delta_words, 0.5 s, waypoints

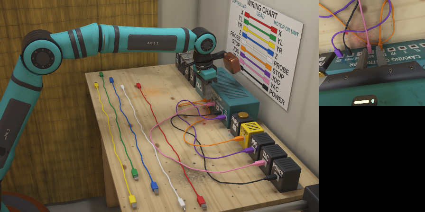R 184 667 1321, 14 99 5, -34 0 94, 24. Camera 1587, 0 48 88, 100 0 0

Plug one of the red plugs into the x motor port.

R left 108 up 24 away 81 ccw 33
